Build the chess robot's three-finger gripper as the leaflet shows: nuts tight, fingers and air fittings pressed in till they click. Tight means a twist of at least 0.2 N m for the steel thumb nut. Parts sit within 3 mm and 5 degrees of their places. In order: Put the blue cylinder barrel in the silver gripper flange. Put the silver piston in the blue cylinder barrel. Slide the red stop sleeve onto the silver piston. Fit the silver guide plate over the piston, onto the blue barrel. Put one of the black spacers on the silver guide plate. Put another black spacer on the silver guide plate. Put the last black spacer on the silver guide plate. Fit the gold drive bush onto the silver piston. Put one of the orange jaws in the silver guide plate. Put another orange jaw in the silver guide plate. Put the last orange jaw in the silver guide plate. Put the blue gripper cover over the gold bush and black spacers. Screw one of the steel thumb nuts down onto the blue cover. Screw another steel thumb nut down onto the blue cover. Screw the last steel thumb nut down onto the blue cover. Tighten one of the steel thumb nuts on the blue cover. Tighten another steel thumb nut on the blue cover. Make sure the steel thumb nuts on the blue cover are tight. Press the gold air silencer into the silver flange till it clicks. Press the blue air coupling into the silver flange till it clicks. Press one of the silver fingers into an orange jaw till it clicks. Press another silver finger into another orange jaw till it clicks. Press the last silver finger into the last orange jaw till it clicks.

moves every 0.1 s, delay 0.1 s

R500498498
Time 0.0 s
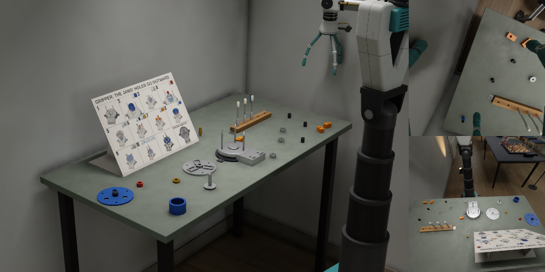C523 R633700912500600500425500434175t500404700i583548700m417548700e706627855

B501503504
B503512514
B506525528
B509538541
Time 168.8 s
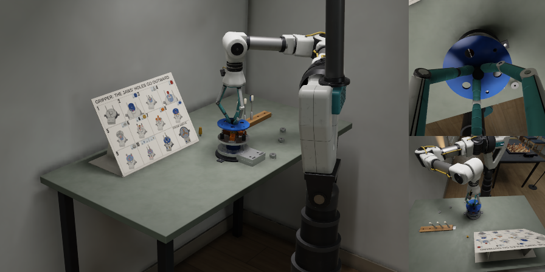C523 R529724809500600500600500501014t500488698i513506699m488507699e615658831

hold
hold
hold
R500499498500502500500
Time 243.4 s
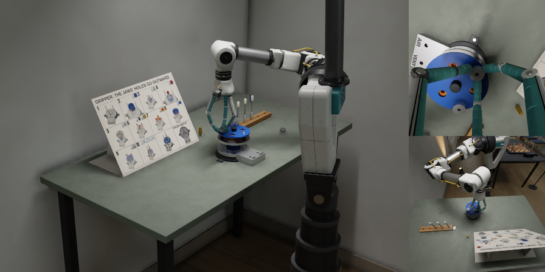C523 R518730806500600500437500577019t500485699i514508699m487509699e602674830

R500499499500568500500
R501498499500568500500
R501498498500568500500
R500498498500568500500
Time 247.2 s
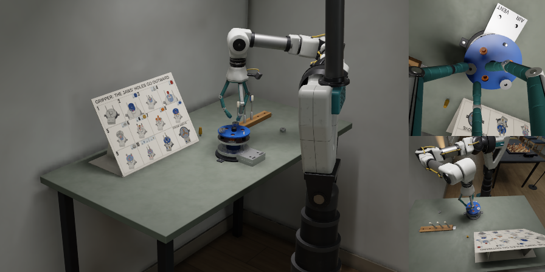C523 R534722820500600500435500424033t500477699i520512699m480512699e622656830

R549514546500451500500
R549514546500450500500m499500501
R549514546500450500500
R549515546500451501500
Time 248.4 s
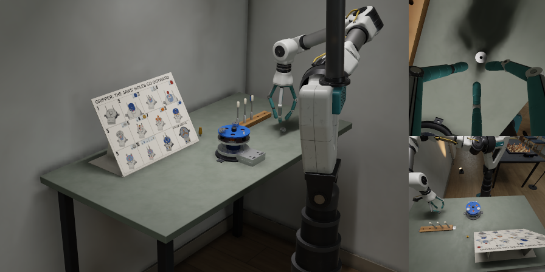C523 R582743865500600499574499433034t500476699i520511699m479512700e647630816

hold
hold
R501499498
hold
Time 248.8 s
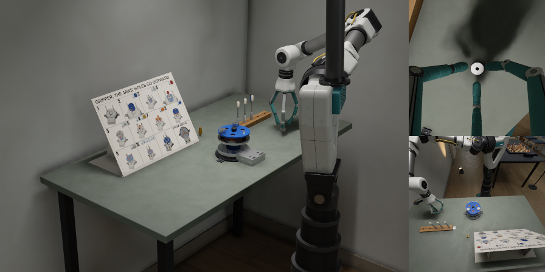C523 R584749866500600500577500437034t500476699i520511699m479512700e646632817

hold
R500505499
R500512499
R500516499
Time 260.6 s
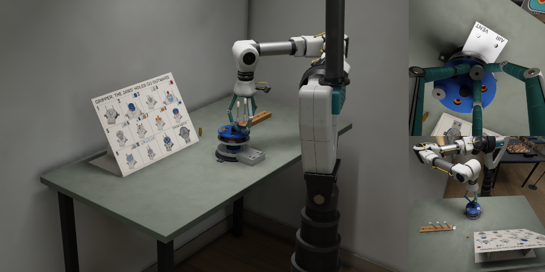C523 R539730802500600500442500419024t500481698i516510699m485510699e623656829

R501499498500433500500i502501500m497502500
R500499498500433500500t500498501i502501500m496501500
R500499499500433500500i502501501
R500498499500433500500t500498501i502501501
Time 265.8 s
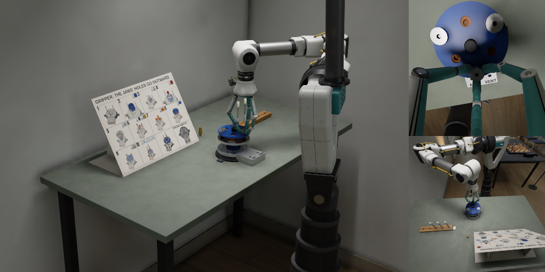C523 R539730802500600500600500504019t500485699i514508700m486508699e623655829

R500498499501568500500i487492495m513491495
R500498499500568500500t500511496i486491494m514490494
R500498499500569500500t500512496i483491493m516489493
R500498499500569500500t500512496i482490493m517488493
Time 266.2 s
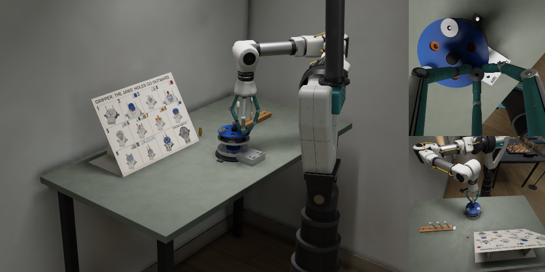C523 R539730802500600500572500431019t500485699i514508700m486508699e623655829

R500498498500568500500
R500498499501568500500
R500498499501568500500m516488493
R500498499500569500500
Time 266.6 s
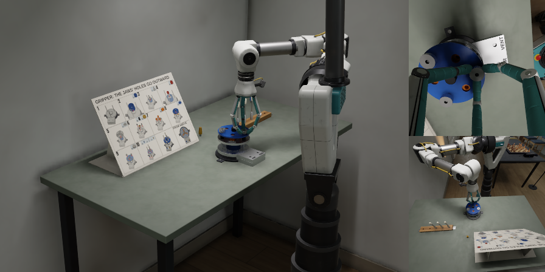C523 R539730802500600500500500400019t500485699i514508700m486508699e623655829

R500498499500568500500
R500498499500568500500
R500498499500565500500
R500498499500546500500
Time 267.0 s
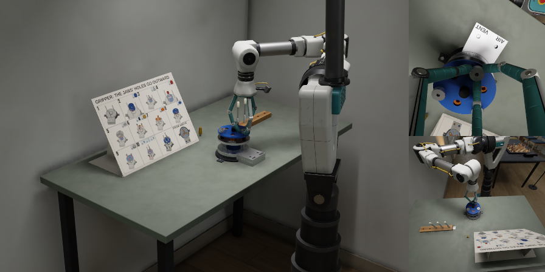C523 R539730802500600500428500431018t500485699i514508700m487508699e623655829

R500498499500525500500
hold
hold
hold
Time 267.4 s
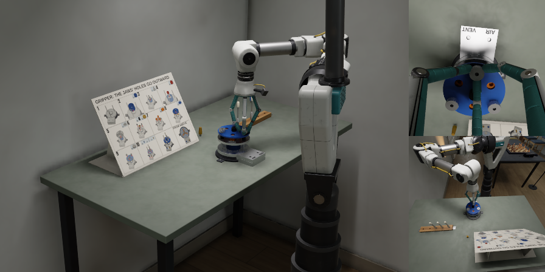C523 R539730802500600500410500457018t500484699i514508700m487508699e623655829

hold
R501498499501488500500t500506498i491495497m508494497
R501498499501476500500t500501500i500500501m500500501
R501498499501458500500t500499500i501500500m499501500
R500498499500446500500t500498500i501500500m499501500
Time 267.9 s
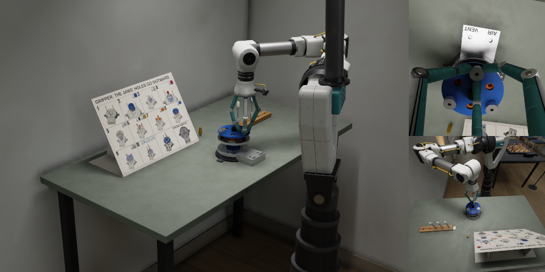C523 R539730802500600500415500447020t500484699i515509700m486508700e623655829

R500499499500437500500t500498500i501500499m499501499
R500499498500435500500t500497500i502501500m498501500
R501499498500434500500t500495500i505503499m495503500
R500498498500433500500i504502499
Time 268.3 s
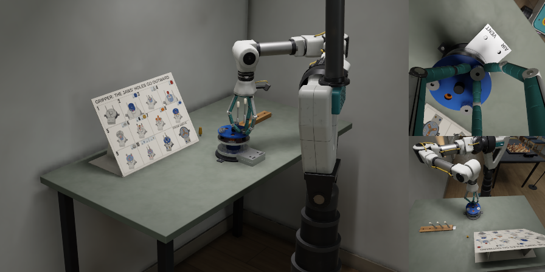C523 R539730802500600500468500405025t500481699i517510700m484509699e623655829

R500498498500433500500t500497500
R500499498500433500500i501500500
R500499498500433500500
R500499499500433500500
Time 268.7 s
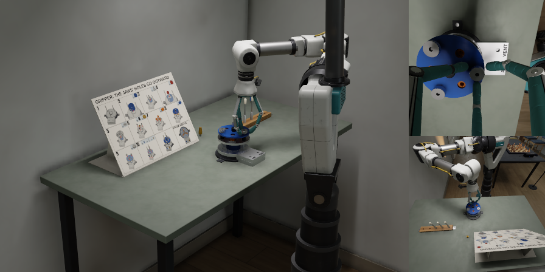C523 R539730802500600500545500411034t500476699i521512699m480512700e623655829

R500498499501434500500
R500498499501434500500
R500498498500434500500
R500499498500433500500
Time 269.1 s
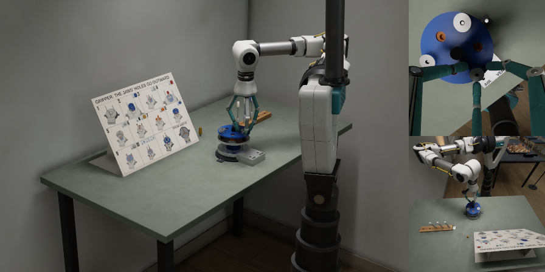C523 R539730802500600500595500468035t500476699i521512699m480512700e623655829

R500499498500433500500
R501499498500433500500
R501499499500433500500
R501499499500433500500
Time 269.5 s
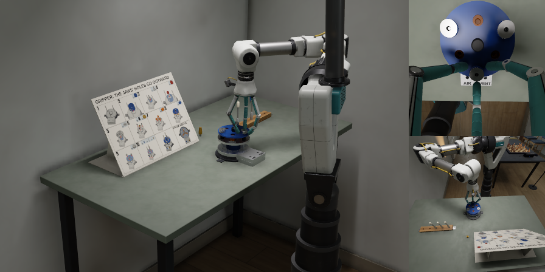C523 R539730802500600500589500545035t500476699i521512699m480512700e623655829

R500499499500434500500
R500498498500434500500
R500498498500434500500
R500498498500433500500
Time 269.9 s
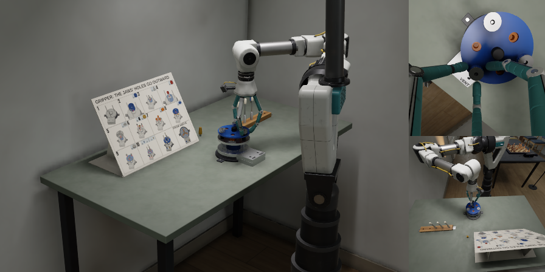C523 R539730802500600500531500595035t500476699i521512699m480512700e623655829

R500499498500433500500
R500499499500433500500
R500499499500433500500
R500498499500433500500
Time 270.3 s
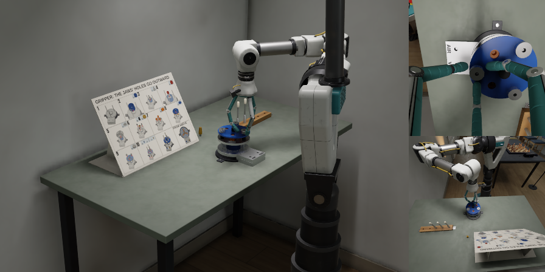C523 R539730802500600500454500589035t500476699i521512699m480512700e623655829

R500498498500433500500
R500499498500437500500
R500499498501456500500
R500499499501477500500
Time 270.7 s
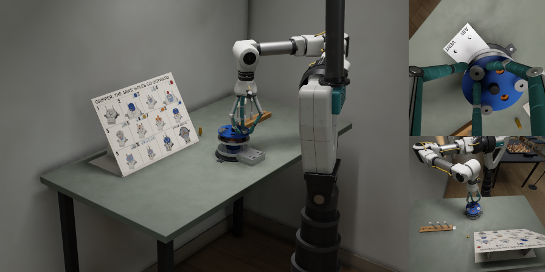C523 R539730802500600500405500530035t500476699i521512699m480512700e624655829

hold
hold
hold
Rt500502500i498499500m503498500
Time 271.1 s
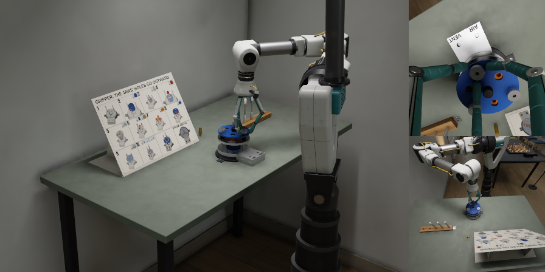C523 R539730802500600500401500510035t500476699i521512699m480512700e623655829

R500498498500502500500t500508500i493496500m507496500
R500499498500504500500t500501500i499499500m502499500
R500499498500506500500t500505499i493496498m507496498
R500499498500511500500t500510497i487493496m513493495
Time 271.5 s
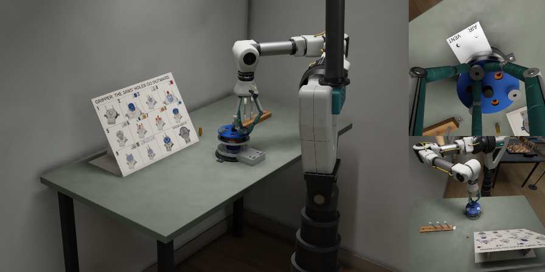C523 R539730802500600500401500513026t500480699i517510699m484509700e623655829

R500499498500517500500t500514496i483490494m517490494
R500499499500528500500t500508498i489494497m511494497
R500499499500540500500m510493496
R501498499500553500500i488495496
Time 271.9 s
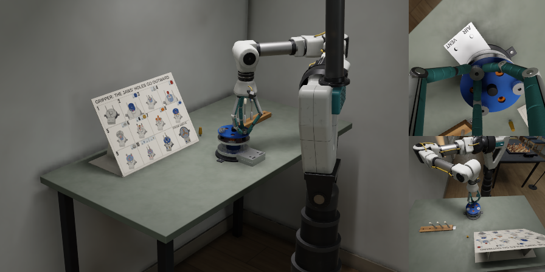C523 R539730802500600500407500536019t500484699i515508699m488508699e623655829

R500499498500561500500i487495496
R500499498500566500500
R500499498500567500500
R500499498500568500500
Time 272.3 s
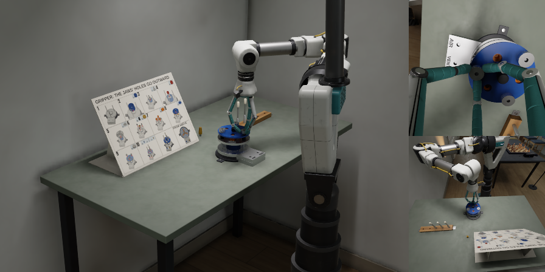C523 R539730802500600500453500588019t500483699i515508699m487508699e623655829

R500499498500568500500
R500499498500569500500
R500499499501569500500i489495496m509493496
R500499499501568500500t500508498i488494496m510492496
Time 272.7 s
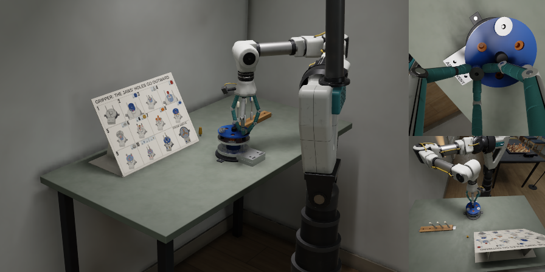C523 R539730802500600500531500595019t500483699i514508699m487508699e623655829

R500499499501568500500t500510497i486494495m512491495
R500499499500568500500t500511496i485493494m514491494
R500499499500569500500t500510497i487494495m513492495
R500499499500568500500t500508498i490495497m510493497
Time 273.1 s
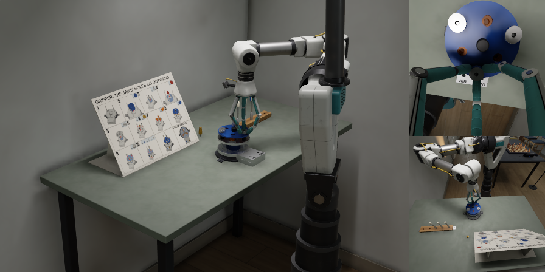C523 R539730802500600500590500543019t500484698i514508698m487507699e623656829

R500499499501568500500i489494497m511493496
R500499499501568500500i490495497
R500499499501569500500t500509497i488494496m513492495
R500499499501569500500t500510497i486493495m515491494
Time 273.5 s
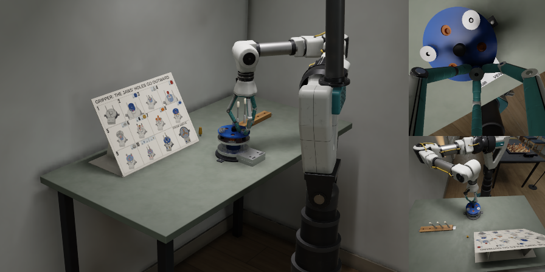C523 R539730802500600500594500465019t500484699i514508699m486508699e623655829

R500499499500568500500t500511496i485491494m516490493
R500499499500568500500
R500499499500568500500i484491494
R500499499501569500500i484492494
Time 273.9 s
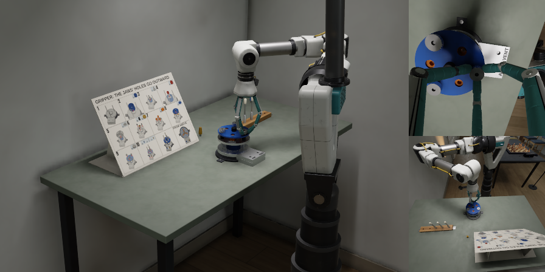C523 R539730802500600500539500408019t500484698i514508699m487508699e623655829

R500499499501568500500
R500499499501568500500
R500499499500568500500
R500499499500569500500
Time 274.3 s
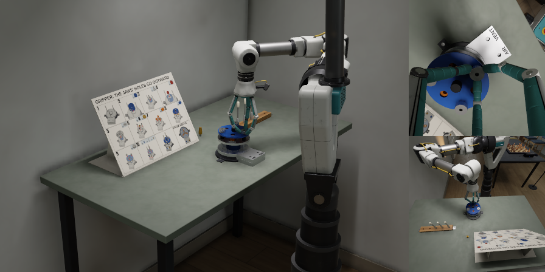C523 R539730802500600500461500408019t500484698i514509699m487508699e623656829

R501499499500565500500
R501499499500546500500
R501499499500524500500
hold
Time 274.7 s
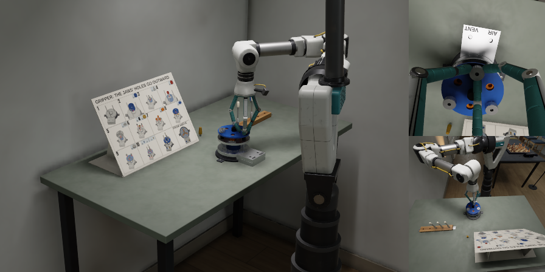C523 R539730802500600500412500453018t500484698i514509699m488508698e623655829

Rt500510497i484490493m514488494
hold
hold
R501499499501489500500t500505498i491495497m507494497
R501499499501476500500t500501500i500500501m500501500
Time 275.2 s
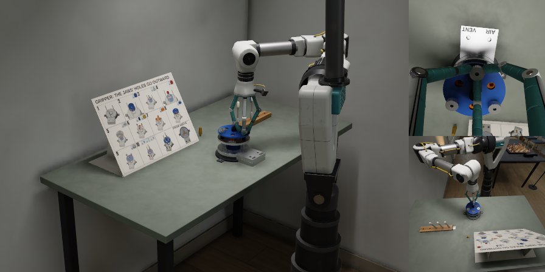C523 R539730802500600500410500456019t500484698i514509699m488508698e623655829

R501499499500458500500t500499500i500501500m499501500
R500499499500445500500t500498500i501500500m499501500
R500499498500437500500t500498500i501500499m499501500
R500498498500434500500t500497500i502501500m499501500
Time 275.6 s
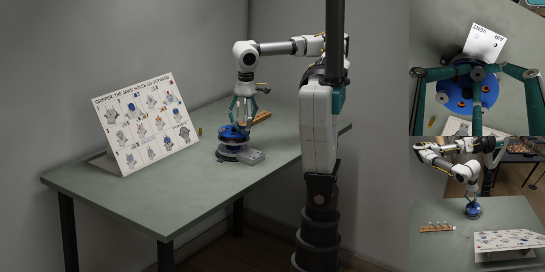C523 R539730803500600500434500425023t500483698i515511699m485509699e623655829

R500498498500433500500i503501500m498502500
R500498498500433500500
R500499498500433500500t500498500i503501500m497501500
R500499498500434500500t500497501m497501500
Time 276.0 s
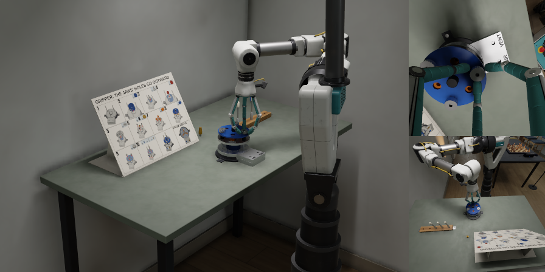C523 R539730802500600500507500400028t500480698i518511699m483511699e623655829

R500499498500434500500
R500499499500434500500t500498501
R500499499500433500500
R500498498500433500500
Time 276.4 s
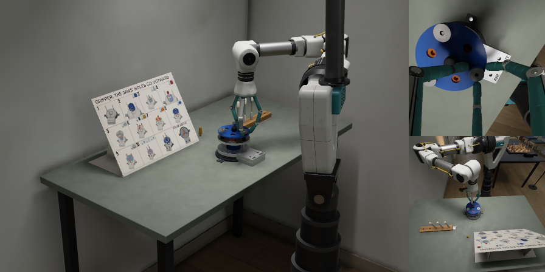C523 R539730802500600500575500434034t500477699i520512699m480512699e623655829

R500498498500433500500
R500498498500433500500
R500499499500433500500
R500499498500434500500
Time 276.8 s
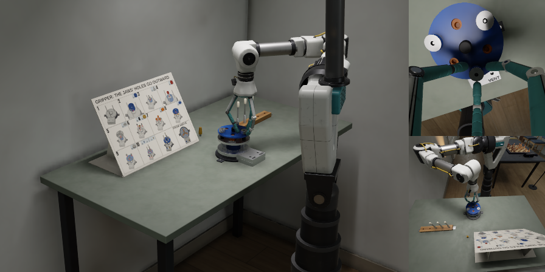C523 R539730802501600500600499508034t500477699i520512699m480512699e623656829

R500499498500434500500
R500499498500433500500
R500498499500433500500
R500498499500433500500
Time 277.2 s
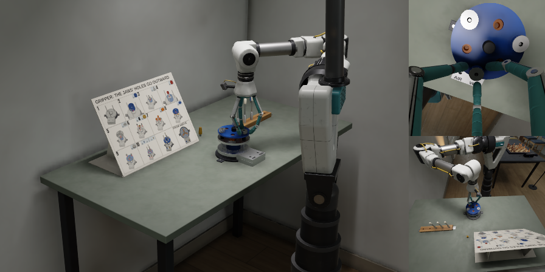C523 R539730802501600500565499576034t500477699i520512699m480512699e623656829

R500498499500434500500
R500499498500434500500
R500499498500433500500
R500499498500433500500
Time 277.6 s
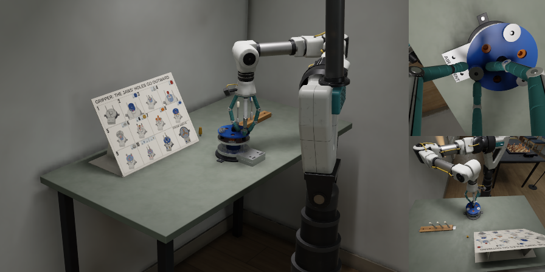C523 R539730802500600501492499600034t500477699i520512699m480512699e623655829

R500499498500433500500
R500499498500434499500
R500499499500433499500
R500499499500437499500
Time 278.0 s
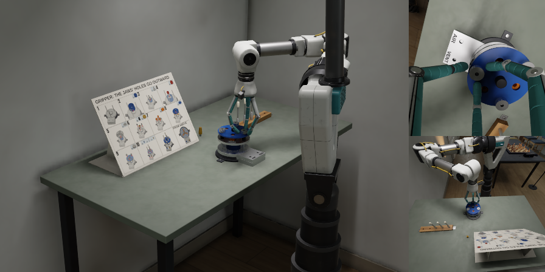C523 R539730802500600501423500564034t500477699i520512699m480512699e623655829

R500498499500455500500
hold
R500499498500492500500
R500499498
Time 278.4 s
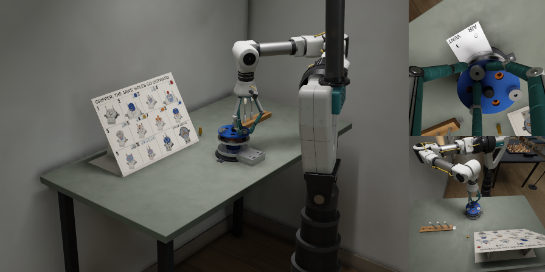C523 R539730802500600500401500512034t500477699i520512699m480512699e623655829

hold
hold
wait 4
R499499498500501500500t500505500i496497500m503497500
R499499498500502500500t500511500i491494500m508495500
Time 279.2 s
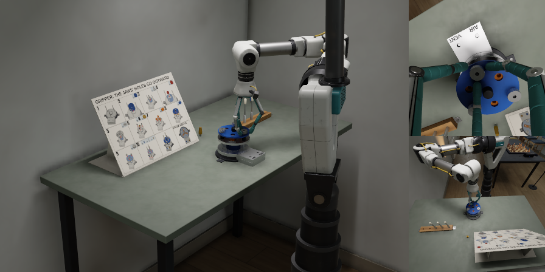C523 R539730802500600500401500510034t500477699i520512699m480512699e623655829

R500499498500504500500t500503499i497498499m503498499
R500499499500506500500t500506497i492495497m508495497
R500499499500511500500t500511495i487492494m513493495
R500499499500517500500t500512496i485491494m514492495
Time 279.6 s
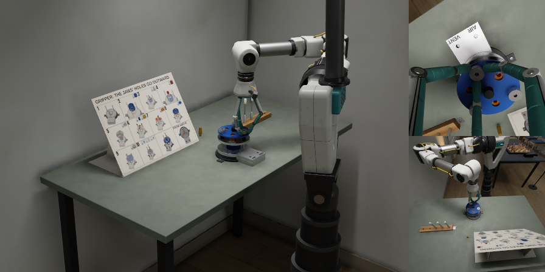C523 R539730802500600500401500515020t500483698i515508698m486508698e623656829

R500498499500528500500t500509498i488494496m510494497
R500498498500540500500t500506499i490497497m507495498
R500498498500553500500m506494498
R500499498501561500500i489498497
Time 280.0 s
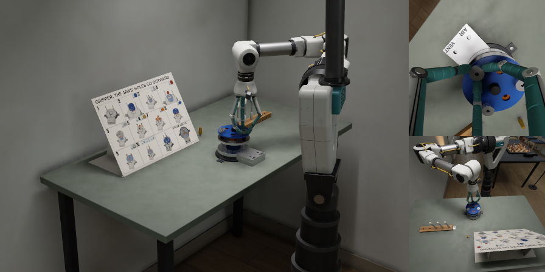C523 R539730802500600500413500549020t500483698i515507698m487508698e623656829

R500499499501566500500m507494497
R500499499501567500500
R500499499500568501500
R500499499500568501500t500507498i489496497m509494497
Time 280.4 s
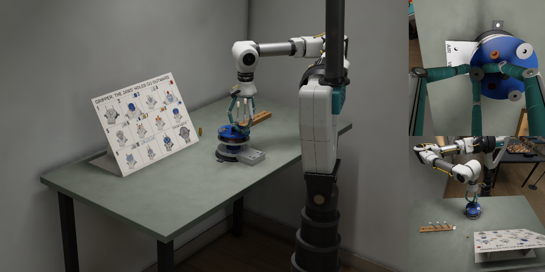C523 R539730802501600500471500596020t500483699i514508698m486508698e623656829

R500499499500569501500t500509497i488495496m511493496
R500499498500568500500t500510497i486494496m513492495
R500499498500568500500t500511497i486494495m514492495
R500499498500568500500
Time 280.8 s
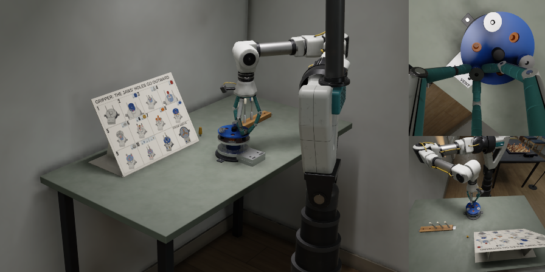C523 R539730802500600500549500587019t500484698i514508698m486508698e623655829

R500499499500569500500t500506498i491497497m509494496
R500499499501569500500t500507498i489496496m510493496
R500499499501568500500t500508497i487495495m512491495
R500499498501568500500t500510497i486494495m514491494
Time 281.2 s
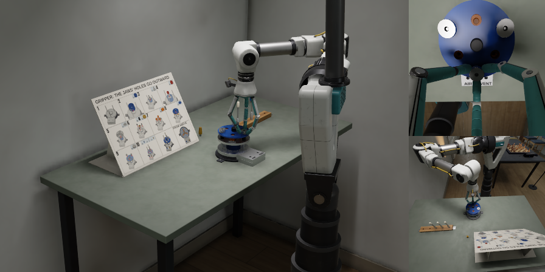C523 R539731802500600500597500524019t500484698i514508698m486508698e623655829

R500499499500568500500
R500499499500568500500m515491494
R500499499500568500500t500507498i489496496m512492495
R499499499500569500500t500506499i490497497m510493496
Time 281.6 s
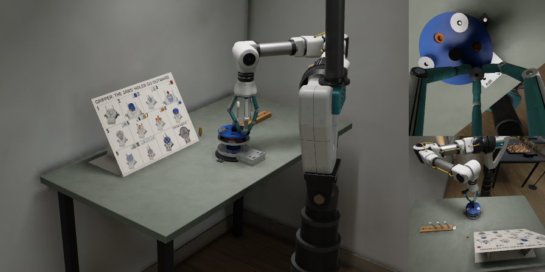C523 R539731802500600500585500447019t500484698i514508698m486508698e623655829

R499499499500569500500t500507498i488495496m512492495
R500499499500569500500t500509497i487494495m514491494
R500499498501568500500i485493495m515490494
R500499498501568500500
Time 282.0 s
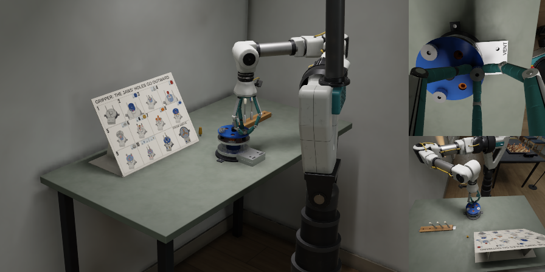C523 R539731802500600500519500402019t500485698i514508698m487508698e623655829

R500499498500568500500
R500499499500568500500t500507498i487495496m512492495
R500499499500568500500t500508498i486495495m513491495
R499499499500565500500t500509498i485494495m514490494
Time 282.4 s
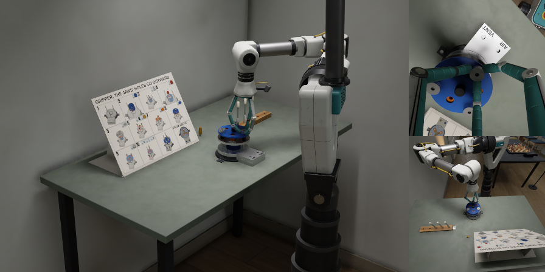C523 R539731802500600500443500418019t500484698i514508698m487508698e623655829

R499499499500546500500t500507498i486495495m512491495
R500499499500525500500t500509497i484494494m514490494
hold
hold
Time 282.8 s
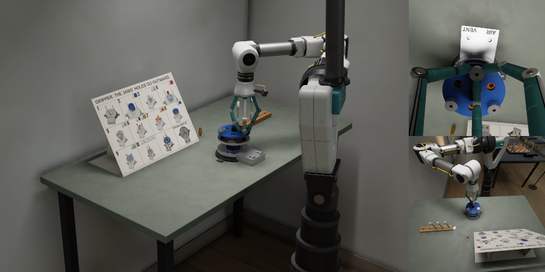C523 R539731802500600500410500456019t500484698i514508698m487508698e623656829

hold
hold
R499499499500488500500t500504499i492497498m507495498
R499498499500476500500t500499500i500500501m500500501
R500498499500458500500i501500500m499501500
